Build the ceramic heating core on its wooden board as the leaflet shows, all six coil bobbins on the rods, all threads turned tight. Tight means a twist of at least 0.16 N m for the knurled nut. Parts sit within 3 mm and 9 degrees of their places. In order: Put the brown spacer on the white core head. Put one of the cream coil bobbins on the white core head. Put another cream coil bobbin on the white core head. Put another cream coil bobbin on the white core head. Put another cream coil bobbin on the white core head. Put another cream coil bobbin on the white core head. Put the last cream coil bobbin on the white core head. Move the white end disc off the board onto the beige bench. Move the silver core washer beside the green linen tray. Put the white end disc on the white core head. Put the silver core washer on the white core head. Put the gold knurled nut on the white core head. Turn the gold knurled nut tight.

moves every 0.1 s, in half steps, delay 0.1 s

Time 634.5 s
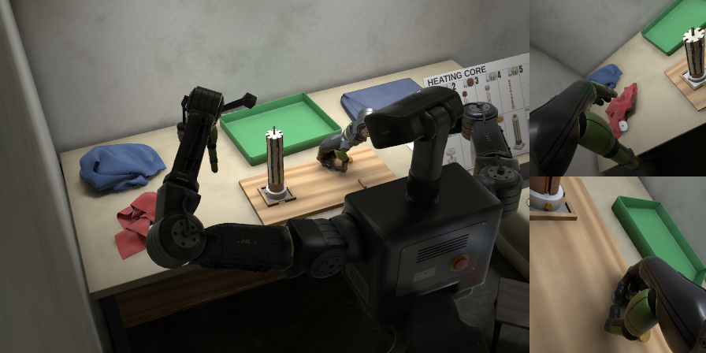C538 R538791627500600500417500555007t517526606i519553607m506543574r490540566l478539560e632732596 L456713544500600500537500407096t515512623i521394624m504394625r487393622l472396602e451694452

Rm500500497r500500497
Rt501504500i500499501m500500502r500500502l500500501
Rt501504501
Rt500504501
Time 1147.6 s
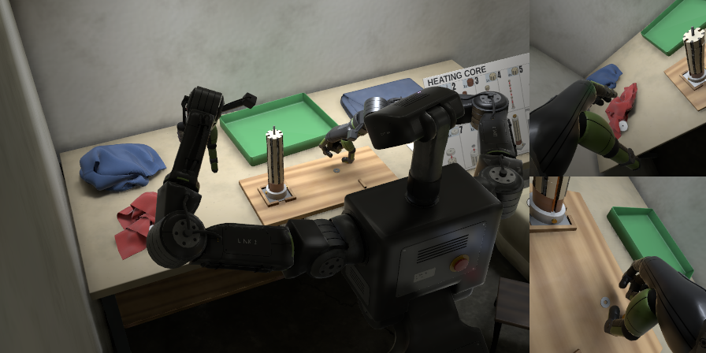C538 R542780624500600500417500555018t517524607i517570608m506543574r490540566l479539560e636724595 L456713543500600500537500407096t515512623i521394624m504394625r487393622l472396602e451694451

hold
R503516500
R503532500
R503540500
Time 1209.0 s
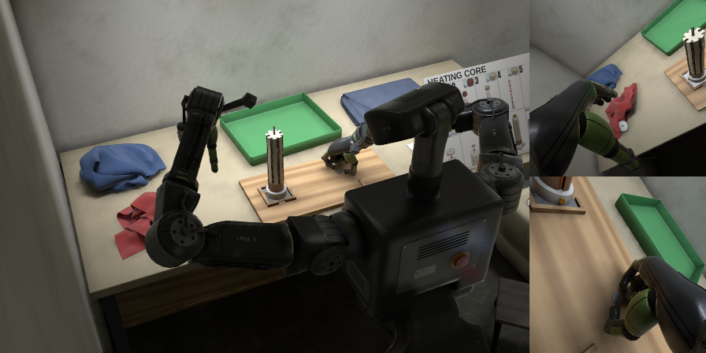C538 R544791622500600500417500555018t517524607i517570608m507543574r490540566l479539559e638728595 L456713544500600500537500407096t515512623i521394624m504394625r487393622l472396602e450693451

R501498498
hold
Rt500505500i500495500
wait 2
Ri500495500
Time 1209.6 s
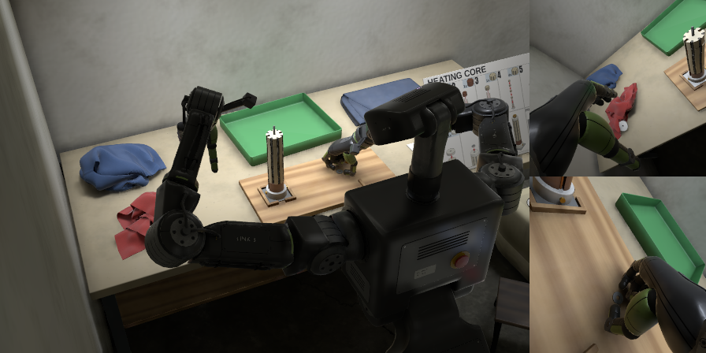C538 R544791622500600500417500555012t517528607i517566608m507543574r490540566l479539559e638729595 L456713544500600500537500407096t515512623i521394624m504394625r487393622l472396602e450693451

Ri500495500
Rt500501500i500495500
Rt501503500i501495500
Ri501495500
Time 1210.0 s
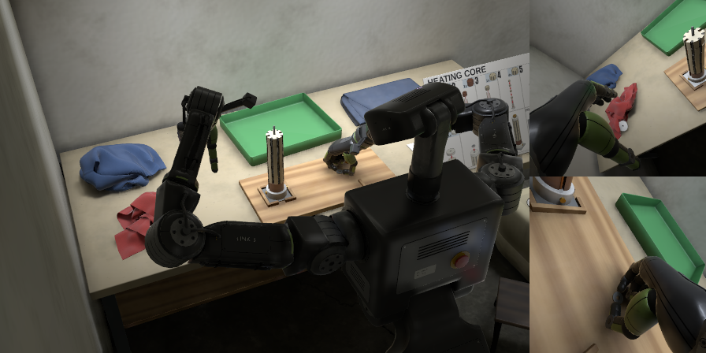C538 R544791622500600500417500555008t517529607i518562608m507543574r490540566l479539559e638729595 L456713544500600500537500407096t515512623i521394624m504394625r487393622l472396602e450693451

Rt500504500i500495500
Rt500504500i501495500
Ri501495500
Rt500503500i501495500
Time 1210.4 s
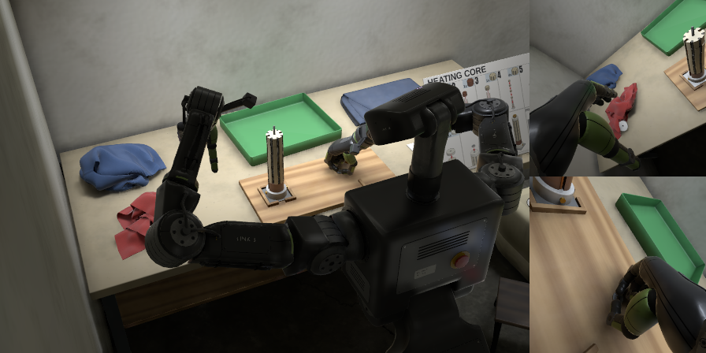C538 R544791622500600500417500555000t518534607i519555608m507543574r490540566l479539559e638728595 L456713544500600500537500407096t515512623i521394624m504394625r487393622l472396602e450693451

Rt500503500
Rt500503500
Rt500504500
Rt500505500
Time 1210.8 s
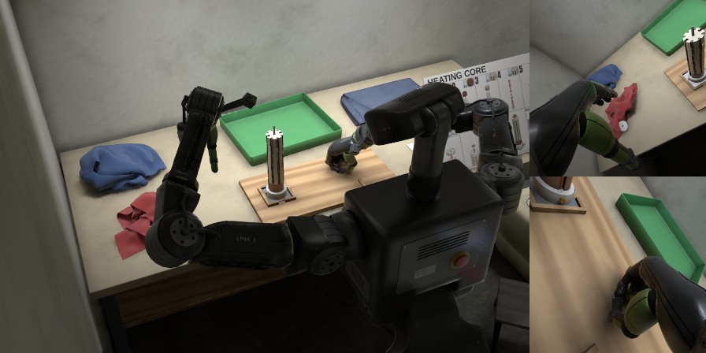C538 R544791622500600500417500555000t518538607i520551608m507543574r490540566l479539559e638728595 L456713544500600500537500407096t515512623i521394624m504394625r487393622l472396602e450693451

Rt500505499
Rt500502498i500497498
Rt500502498m500500498r500501498l500500498
R503496500r500500498
R503486500t500498500i500503500
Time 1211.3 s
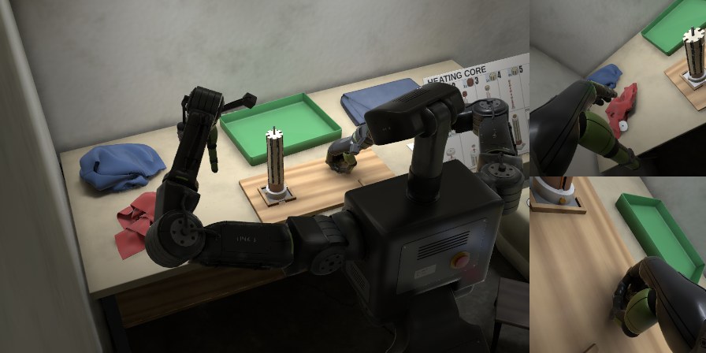C538 R544791622500600500417500555000t517540606i519551608m507543572r490540564l479539558e638728595 L456713544500600500537500407096t515512623i521394624m504394625r487393622l472396602e450693451

R501472498t500490500i499512500m499500501r500500501l500500501
R502464497t499486500i498516500m499500502r500500502
R504462498t500487500i498516500
R503464500t500492501l501500501
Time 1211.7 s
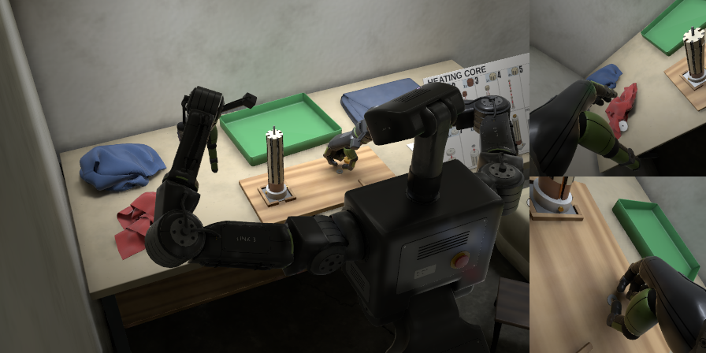C538 R544786622500600500417500555009t517529606i518564608m506543573r491540565l478539559e638726595 L456713544500600500537500407096t515512623i521394624m504394625r487393622l472396602e450693451

R503468500t500496500i499504500
R501480498
hold
hold
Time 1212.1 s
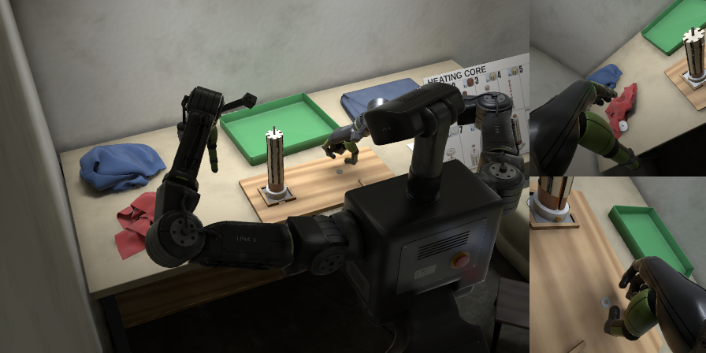C538 R544780622500600500417500555018t517524606i517570608m506543574r491540566l479539559e639724595 L456713543500600500537500407096t515512623i521394624m504394625r487393622l472396602e450693451

hold
R503516500e497500500
R503532500
R502540501
R502538501500500500500
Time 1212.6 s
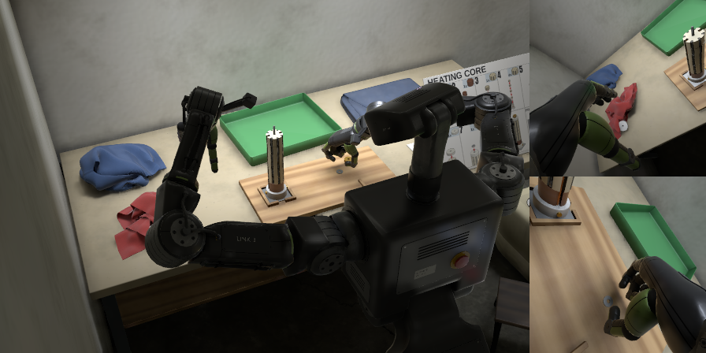C538 R544785622500600500417500555018t517524606i517570608m506543574r491540566l479539559e638726595 L456713543500600500537500407096t515512623i521394624m504394625r487393622l472396602e450693451

R503530500
R502518497
R502508497
hold
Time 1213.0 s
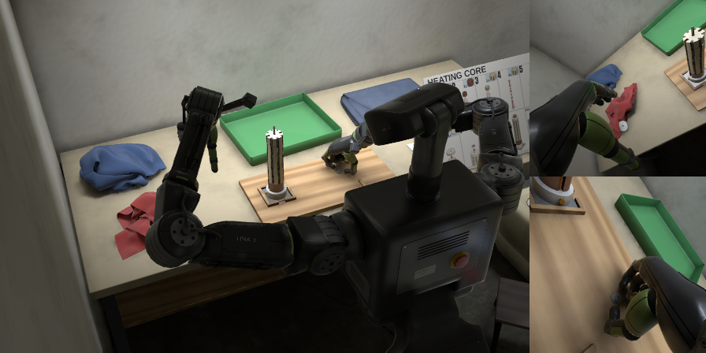C538 R544791623500600500417500555018t517524606i517570608m506543574r491540566l479539559e638728595 L456713544500600500537500407096t515512623i521394624m504394625r487393622l472396602e450693451

R503498500
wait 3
Rt501505500i501495500
hold
Ri501495500
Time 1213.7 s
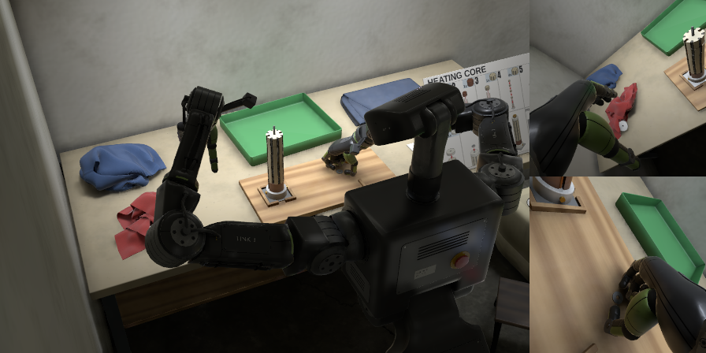C538 R544791623500600500417500555013t517527607i518567608m506543574r491540566l479539559e638728595 L456713544500600500537500407096t515512623i521394624m504394625r487393622l472396602e450693451

Ri500495500
Rt500501500i500495500
Rt499497500i500495500
Rt499496500i501495500
